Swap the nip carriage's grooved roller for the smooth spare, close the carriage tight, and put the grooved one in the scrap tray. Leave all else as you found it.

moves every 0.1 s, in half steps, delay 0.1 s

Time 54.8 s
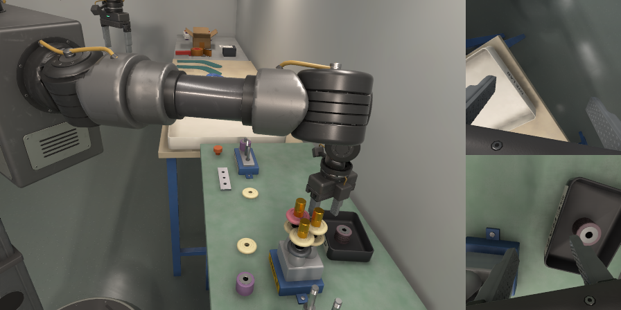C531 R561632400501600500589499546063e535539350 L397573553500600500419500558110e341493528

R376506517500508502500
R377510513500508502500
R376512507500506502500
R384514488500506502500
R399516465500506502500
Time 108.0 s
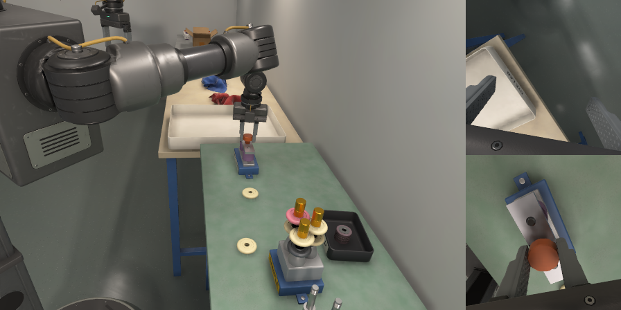C531 R520630493500600500598500482032e514540435 L397573554500600500419500558110e341493528

R500500498500616500500e502498498
R500500498500616500500
R500500498500614500500e502496498
R500500498500616500500e502496498
R498500498500618500500
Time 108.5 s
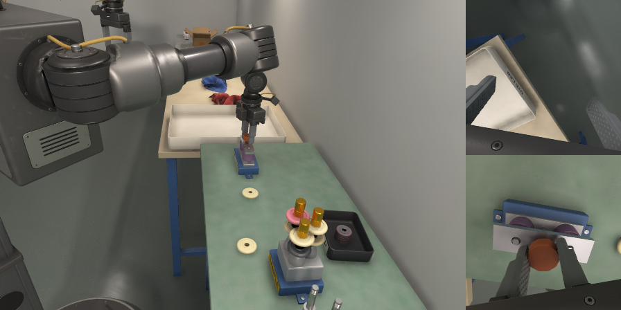C531 R520630493500600500542500409032e515541435 L397573554500600500419500558110e341493528

R498500498500616500500e500500498
R500500498500614500500e498498500
R500500500500616500500e498496502
R500500500500616500500e498496502
R500500500500618500500
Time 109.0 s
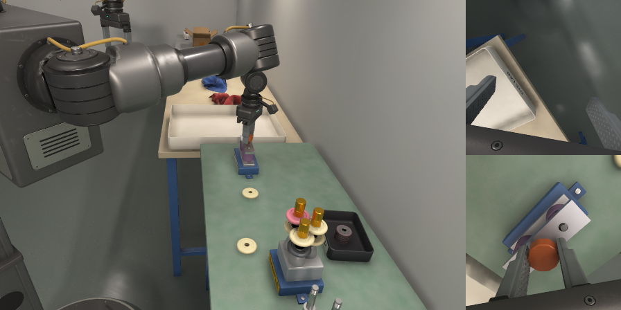C531 R520630493500600500448500414032e515540435 L396573554500600500419500558110e341494528

R500500500500618500500e500502500
R500500500500616500500e500498500
R500500500500616500500e500496500
R500500500500616500500e500500500
R500500500500612500500e500504500
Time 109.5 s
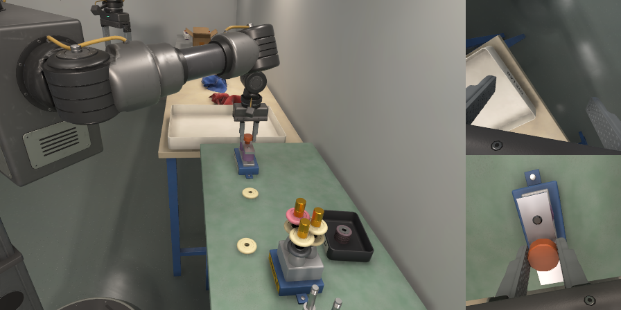C531 R520630493500600500400500495032e515540435 L396573554500600500419500558110e341493528

R500500500500598500500
R500500500500576500500e498498502
R500500498500546500500
hold
hold
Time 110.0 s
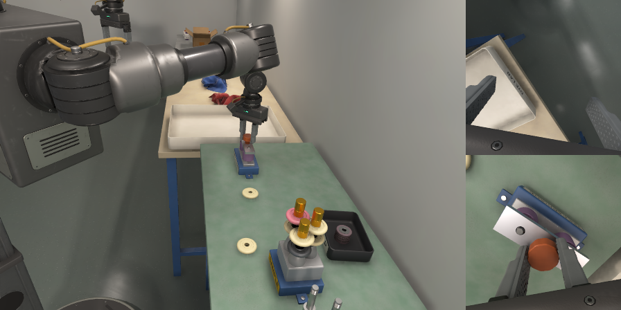C531 R520630493500600500419500559033e515540435 L397573554500600500419500558110e341493528

hold
R500500498500506502528
hold
hold
R500500500500504500500
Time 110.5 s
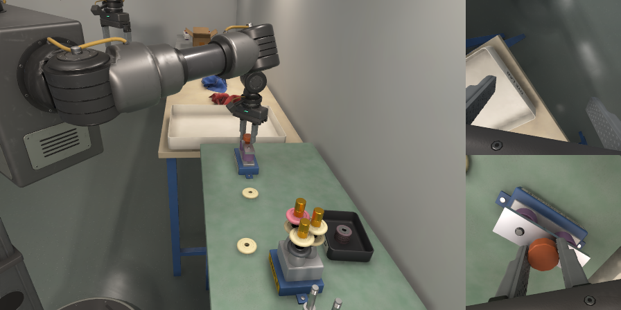C531 R520630492500600500421500561040e515540435 L396573554500600500419500558110e341493528

hold
hold
R498496500
R498480500
R500458500
R500430500e496444497
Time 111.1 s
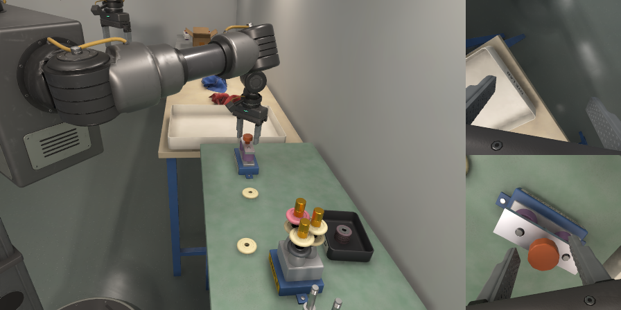C531 R520629492500600500422500562060e515539435 L397573554500600500419500558110e341493528

R500408498e493424496
R498394500e487412495
R498396500e483416492
R498416500
R502440498
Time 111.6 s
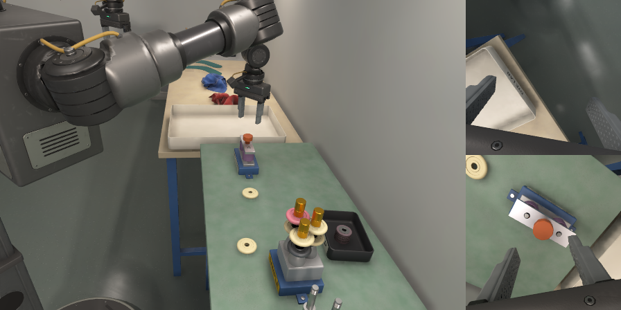C531 R520608493500600500421500562060e513522433 L396573554500600500419500558110e341493528

R502470498
hold
R500500500
hold
hold
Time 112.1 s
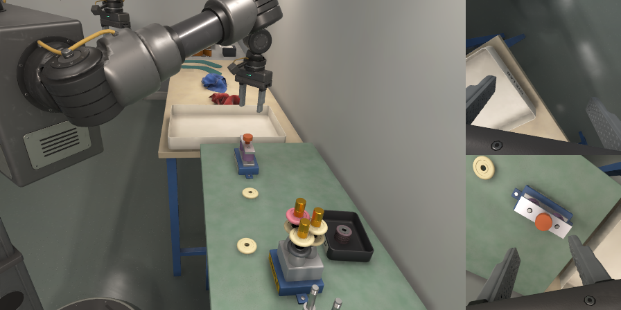C531 R520600492500600500422500562060e512517433 L397573554500600500419500558110e341493528

hold
hold
hold
hold
hold
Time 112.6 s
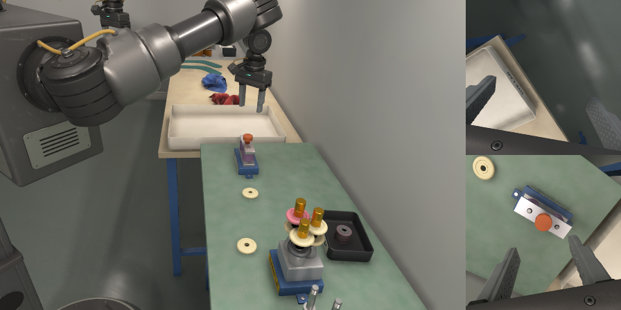C531 R520600492500600500422500562060e512517433 L397573554500600500419500558110e341493528

hold
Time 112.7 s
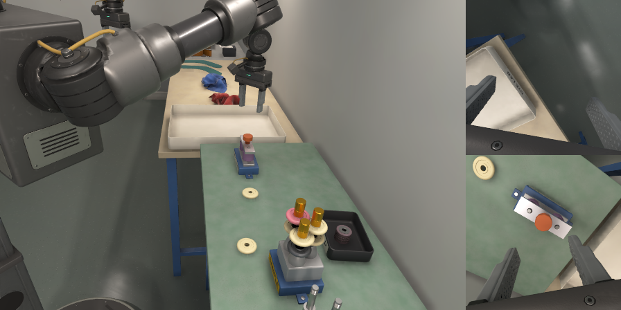C531 R520600492500600500422500562060e512517433 L397573554500600500419500558110e341493528

hold
hold
hold
hold
hold
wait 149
done
